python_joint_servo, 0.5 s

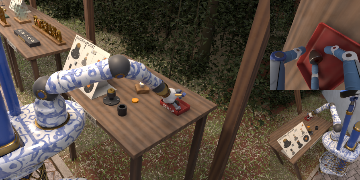R joints 47 64 40 86 -105 9 -116, 727 -199 30, 70 0 -71, -71 2 -70, 52, tips 0 -34 146, 29 17 147, -30 17 147. Torso joints 568. Base. Camera -229 -918 838, 56 64 -53, 76 -64 3
arm.servo_j([0.827, 1.109, 0.690, 1.497, -1.835, 0.149, -2.029])
arm.gripper.move(0.052)
arm.move_thumb(0.000, -0.034, 0.146)
arm.move_index(0.029, 0.017, 0.147)
arm.move_middle(-0.030, 0.017, 0.147)
torso.move(0.568)
base.move(0.000, 0.000, 0.000)

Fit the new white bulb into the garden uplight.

arm.servo_j([0.864, 0.929, 0.743, 1.624, -1.477, 0.168, -2.196])
arm.gripper.move(0.055)
arm.move_thumb(0.000, -0.035, 0.146)
arm.move_index(0.031, 0.018, 0.147)
arm.move_middle(-0.031, 0.018, 0.147)
torso.move(0.566)
